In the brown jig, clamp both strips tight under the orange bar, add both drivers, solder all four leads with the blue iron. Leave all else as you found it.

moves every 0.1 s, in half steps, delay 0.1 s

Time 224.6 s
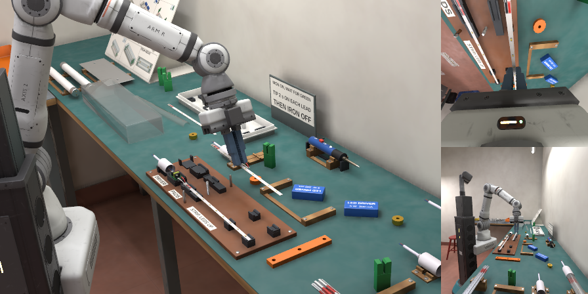C526 R498666569521592468587497549006e403569584

R492562490
R497542499
R500520500
R500506500
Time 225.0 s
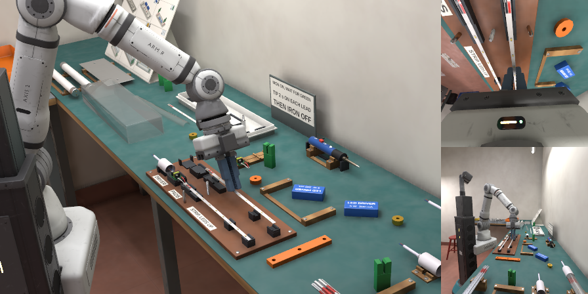C526 R495678565520592467587498549006e407570583

hold
R500500500
hold
R500506500500498500500
R502512499
R502516499
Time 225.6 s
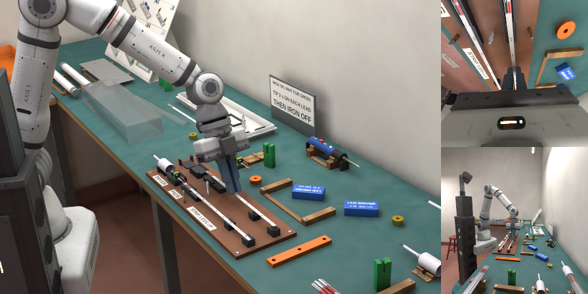C526 R495680565521592467587498549006e408571583

R500514500
hold
R501502502
hold
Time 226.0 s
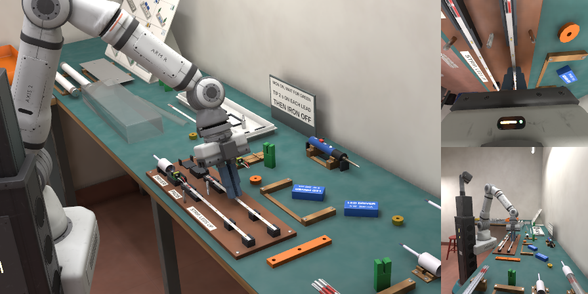C526 R495682565521592467587498550006e409571583

hold
R500500500500500500518
hold
hold
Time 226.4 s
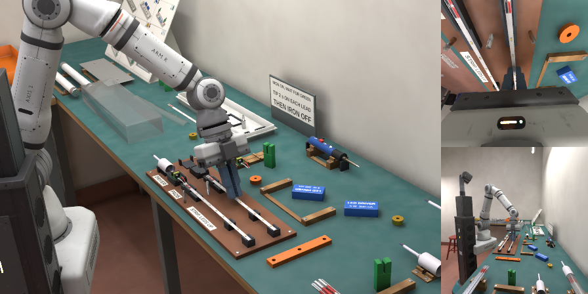C526 R495682566521592467587498550007e409571583

hold
hold
hold
R495474508
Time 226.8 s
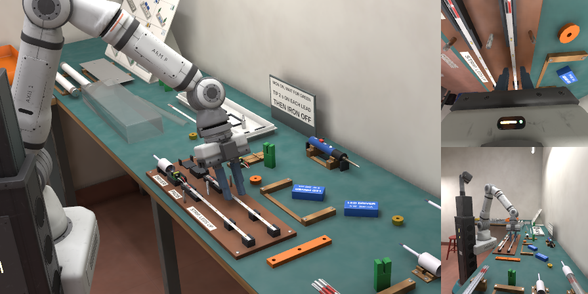C526 R495683566521592467587498550024e409571583

R491448516500498500500
R492420513500488500503
R501414502501476502506
R519440470503458501500
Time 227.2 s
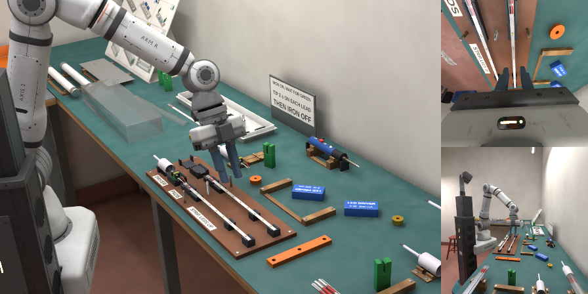C526 R494670568522592469584498555028e402569583

R540476439503444501504
R550498422501436502500
R550502420499434503500
R548502421498434501500
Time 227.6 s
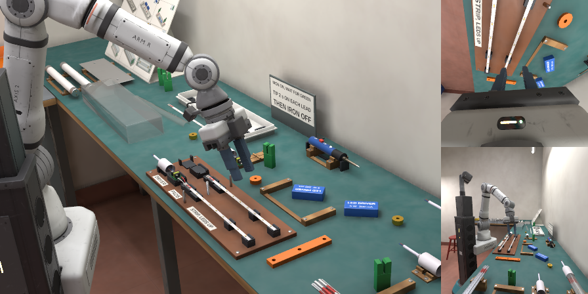C526 R502665555532593481555498584034e400568579

R548504421498436501503
R549504423497436499500
R549506423497434499500
R546506422498434501500
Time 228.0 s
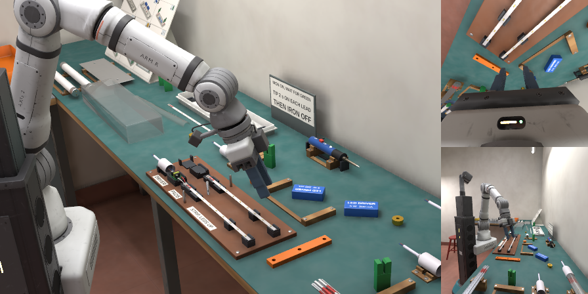C526 R512666539537593496511499599037e409572571

R545506424498434501500
R541506432499440498500
R534506441501448497500
R524504455501462497500
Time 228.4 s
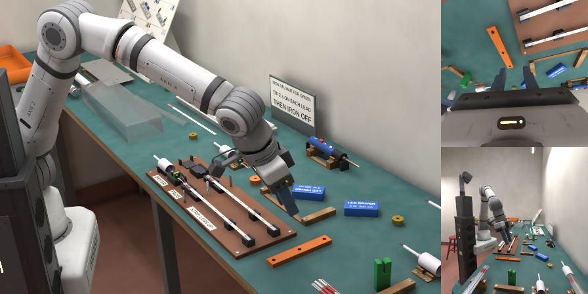C526 R521667523535593513466500594037e422580558

R517502470501476497500
R508500487499488498500
R503500497
hold
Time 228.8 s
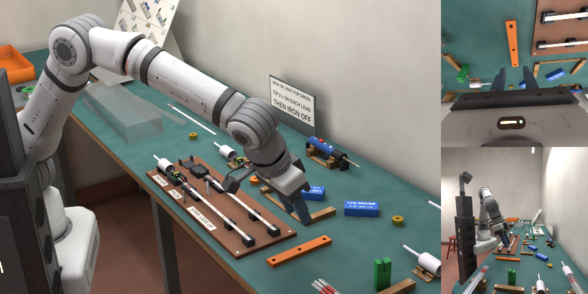C526 R525667517533592519452500588037e428586552

hold
R501518502
R501540502
R501558502
